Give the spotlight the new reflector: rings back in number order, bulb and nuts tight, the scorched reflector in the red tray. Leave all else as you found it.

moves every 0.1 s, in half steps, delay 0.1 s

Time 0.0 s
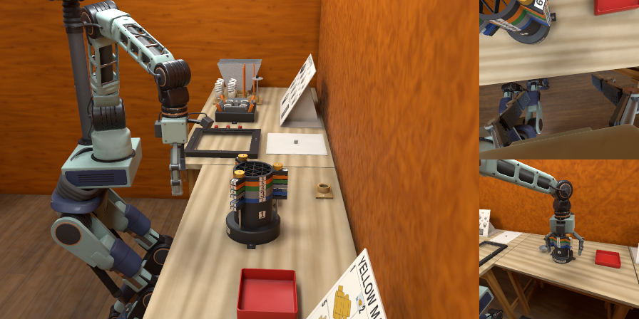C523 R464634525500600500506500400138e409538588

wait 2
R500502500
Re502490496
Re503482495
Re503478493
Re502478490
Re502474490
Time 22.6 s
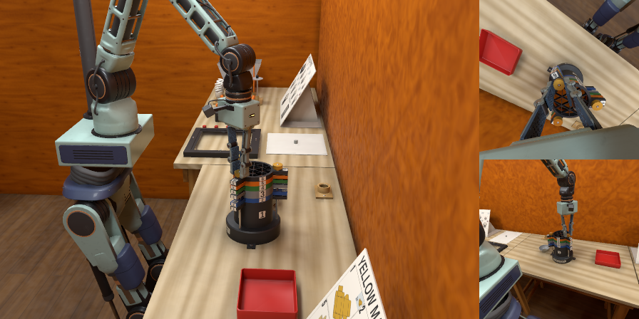C523 R503625529500600500425500566024e444501564

R501498498498388499500
R501498498498388499500
R501498498498388499500
R501496498500386500500e486502478
R501496498498388499500
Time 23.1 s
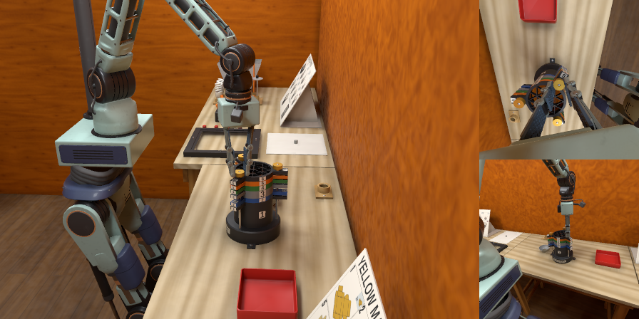C523 R503625529500600500406500467024e441501560

R501496498498386499500
R501496498498388499500
R501496498500388500500
R501496498498386499500e485506475
R501496498498386499500
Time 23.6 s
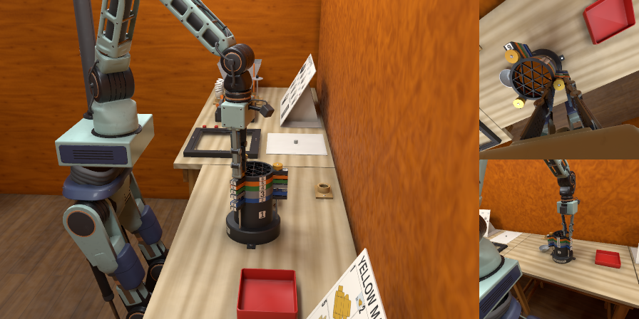C523 R503625529500600500482500402024e438502555

R501496498500386500500
R501496498498386499500
R502496501498386499500
R502496501500388500500e483510470
R500496500500386500500
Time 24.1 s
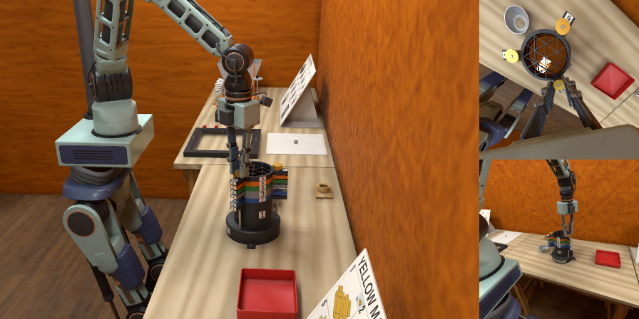C523 R503625528499600500577501436024e434504548

R500496500500386500500
R500496500500388500500
R500496500500386500500e480518462
R500496500500388500500
R500496500500394500500
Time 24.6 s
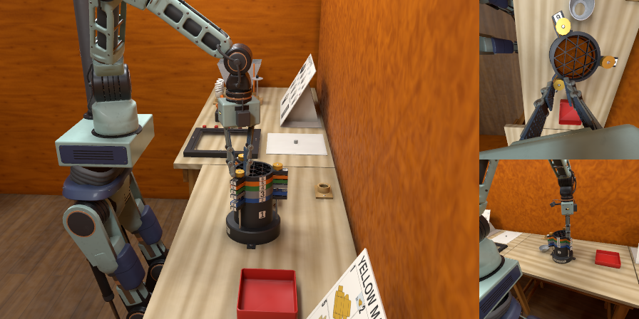C523 R503625529499600500593501536024e430508539

R500496500500434500500
hold
hold
hold
R500498500500500500510
R500498500500508500500
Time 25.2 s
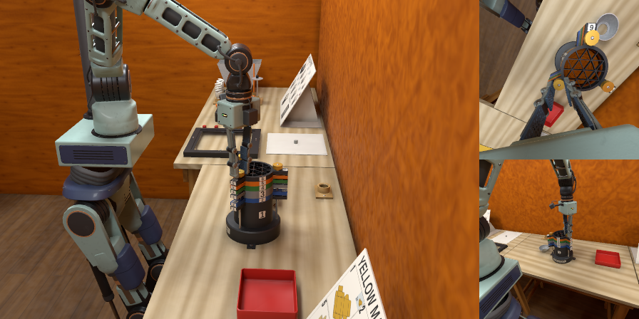C523 R503625529499600500572500569024e428511534

R497500501500548500500
R497502501500590500500
R499500502500608500500
R500500500500614500500e515482534
R500500500500614500500
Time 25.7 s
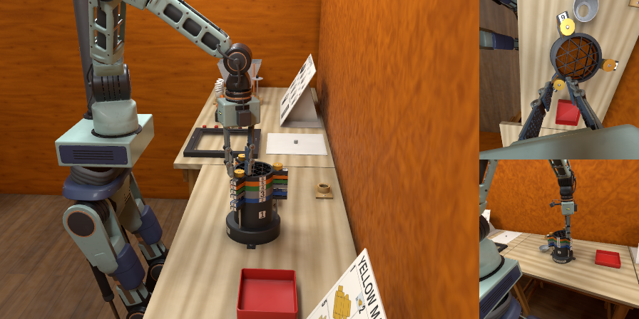C523 R503625529499600500598501522034e430508540

R500500500500612500500
R500500500500614500500
R500500500500614500500
R500500500500614500500
R500500500500614500500e511492523
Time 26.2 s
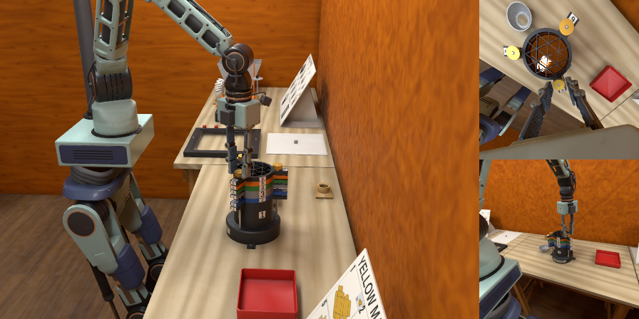C523 R503625528499600500567500426034e435504548

R500500500500612500500
R500500500500612500500
R500500500500614500500
R500500500500610500500
R500500500500612500500
